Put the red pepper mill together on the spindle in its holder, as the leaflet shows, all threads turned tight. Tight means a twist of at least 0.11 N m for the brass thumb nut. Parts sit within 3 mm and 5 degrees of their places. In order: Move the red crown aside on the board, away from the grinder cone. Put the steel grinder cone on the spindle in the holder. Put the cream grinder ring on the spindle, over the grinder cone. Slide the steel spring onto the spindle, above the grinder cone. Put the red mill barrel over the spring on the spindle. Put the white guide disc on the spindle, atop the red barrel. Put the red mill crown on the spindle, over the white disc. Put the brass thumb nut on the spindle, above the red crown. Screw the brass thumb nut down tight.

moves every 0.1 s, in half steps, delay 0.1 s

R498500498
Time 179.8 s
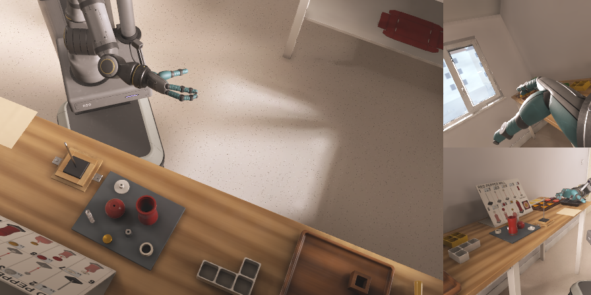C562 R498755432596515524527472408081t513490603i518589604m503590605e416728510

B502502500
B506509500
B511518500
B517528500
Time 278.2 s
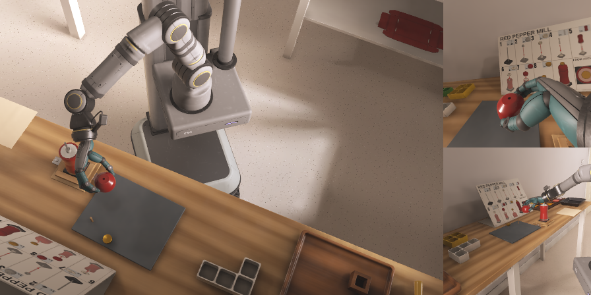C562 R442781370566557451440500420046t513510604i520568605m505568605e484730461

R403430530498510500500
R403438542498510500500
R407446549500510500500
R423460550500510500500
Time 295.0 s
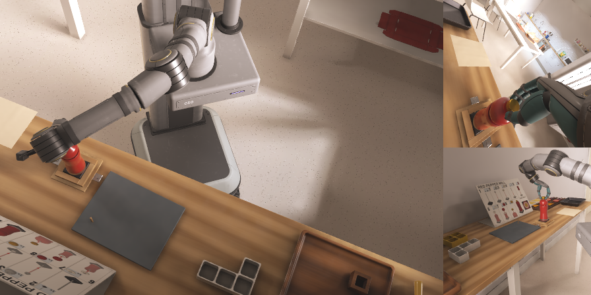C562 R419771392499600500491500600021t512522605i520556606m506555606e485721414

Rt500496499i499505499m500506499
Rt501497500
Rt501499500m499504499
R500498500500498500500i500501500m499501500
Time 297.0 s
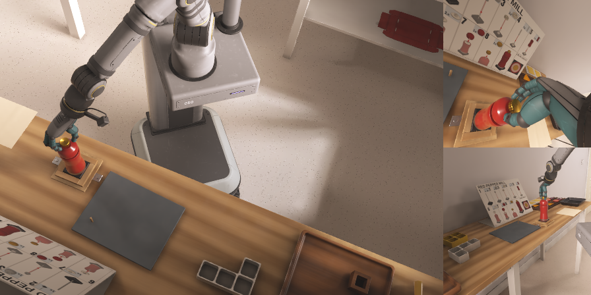C562 R419772392500600501418501443029t513518605i520560605m506560605e491684451

R498496500500414500500
R498496498498400500500
R499498496498386500500
R499496496497378497500e425534485
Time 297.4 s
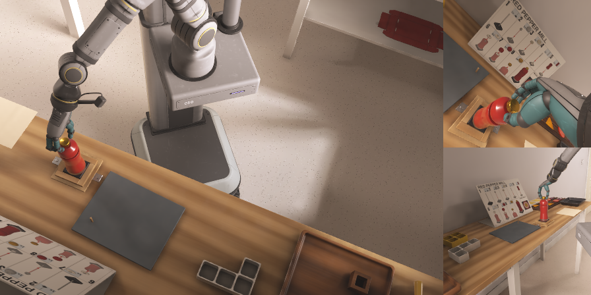C562 R419771392500600502456502410029t513518605i520560605m506560605e481685458

R500498498498372498500
R500500500498372498500
R500500500498372500500
R500500500500372498500
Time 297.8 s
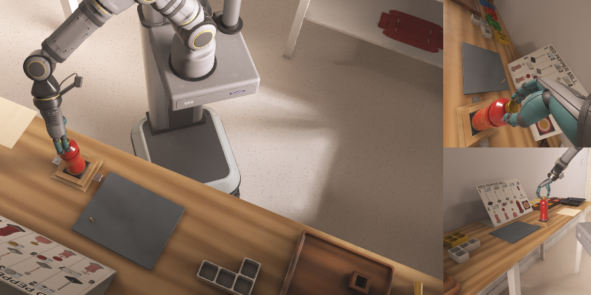C562 R419771392499600500528501404029t513518605i520560605m506560605e468691455

R500500500500372498500
R500502502502374498500
R500500502500388500500
R502498500500416500500
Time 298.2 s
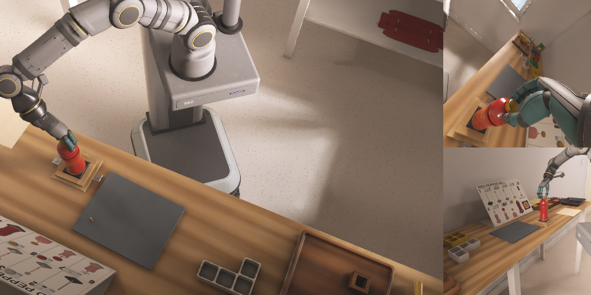C562 R418771392500600500587500450029t513518605i520560605m506560605e455705447

R502498500500448500500t500505500i500496500m500496500
hold
R502500498500490500500t500505500i500495500m500496500
R500498498500496500500t500504500i500495500m500496500
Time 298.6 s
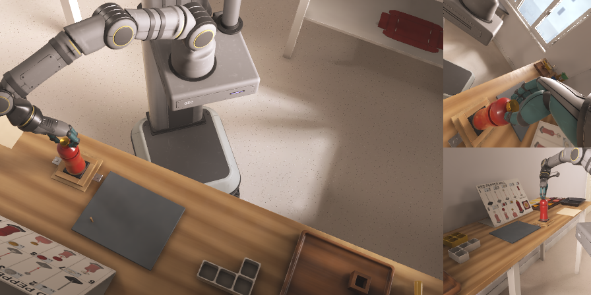C562 R418771392500600500599500488023t513522605i520557605m506558605e452714441

Rt500503499i500499500m499499500
Rt501509498i500497499m499497499
Rt501513496i499495498m499495498
hold
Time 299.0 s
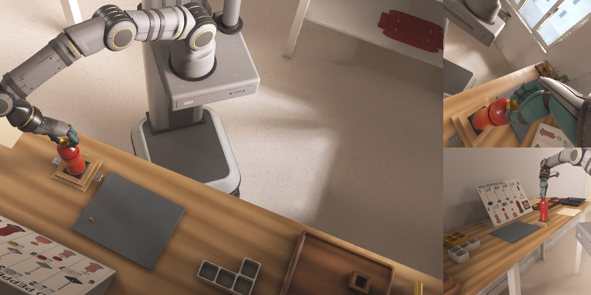C562 R418771392500600500599500489018t513525604i520555605m505556605e452715441

Rt501513496i499493498m500493497
hold
Rm500493498
Rt500512496
R504498501
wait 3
R500498498502522500500
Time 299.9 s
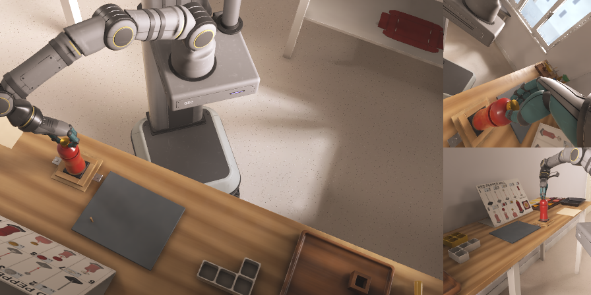C562 R418771392500600500599500489018t513525604i520555605m505556605e452714441

R502498498500550500500
R502498498500586500500
R502498500500612500500
R500498500500630500500
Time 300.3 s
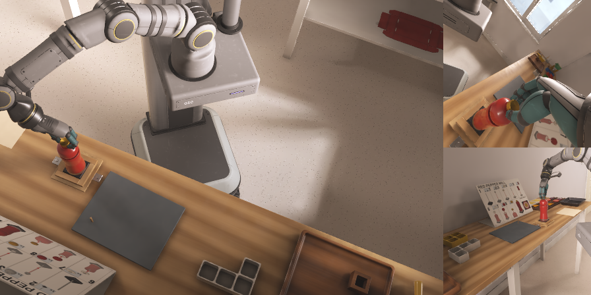C562 R419771392500600500591500458018t512525604i520555605m505556605e456705447

R500498500500636500500t502511497i499495499m500494498
R502498500500636500500t502513497i499494499m500493498
R502498500500636500500
R502500500500636500500i499494498m500493497
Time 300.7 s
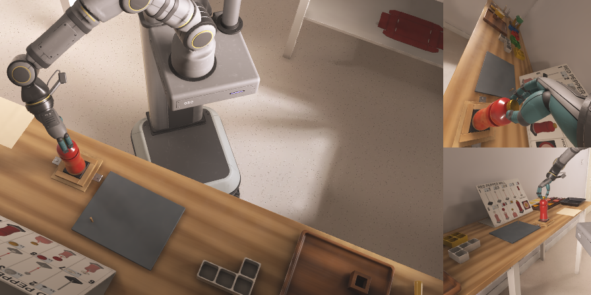C562 R418771392500600500542500409018t512525604i520555605m505556605e465694454

R502500500500634502500
R500500500500620502500
R500500500500602502500
R500500500500590500500
